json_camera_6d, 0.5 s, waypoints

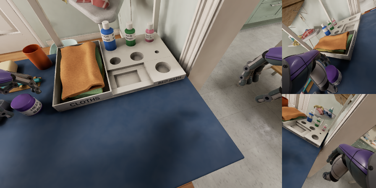R 264 -13 290, 0 56 83, -22 -81 54, 34, tips 15 22 124, 21 71 126, 4 71 125, -12 72 122. L -344 20 359, 0 56 83, -37 77 -52, 72, tips 15 -3 124, 24 -90 125, 6 -90 126, -10 -40 66. Base. Head 8 56. Camera 356, 0 -56 -83
{"right": {"position": [0.264, -0.013, 0.290], "rotation": [-0.976, 0.180, -0.123, -0.218, -0.810, 0.544], "gripper": 0.034, "thumb": [0.015, 0.022, 0.124], "index": [0.021, 0.071, 0.126], "middle": [0.004, 0.071, 0.125], "ring": [-0.012, 0.072, 0.122]}, "left": {"position": [-0.344, 0.020, 0.359], "rotation": [0.928, 0.308, -0.209, -0.373, 0.768, -0.521], "gripper": 0.072, "thumb": [0.015, -0.003, 0.124], "index": [0.024, -0.090, 0.125], "middle": [0.006, -0.090, 0.126], "ring": [-0.010, -0.040, 0.066]}, "base": [0.000, 0.000, 0.000], "head": [0.138, 0.978]}

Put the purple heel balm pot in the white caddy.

{"right": {"position": [0.264, -0.013, 0.290], "rotation": [-0.976, 0.180, -0.123, -0.218, -0.810, 0.544], "gripper": 0.034, "thumb": [0.015, 0.022, 0.125], "index": [0.021, 0.071, 0.126], "middle": [0.004, 0.072, 0.126], "ring": [-0.012, 0.071, 0.122]}, "left": {"position": [-0.344, 0.020, 0.359], "rotation": [0.928, 0.309, -0.209, -0.373, 0.768, -0.521], "gripper": 0.057, "thumb": [0.015, -0.012, 0.124], "index": [0.024, -0.081, 0.125], "middle": [0.006, -0.082, 0.126], "ring": [-0.010, -0.040, 0.066]}, "base": [0.000, 0.000, 0.000], "head": [0.138, 0.975]}
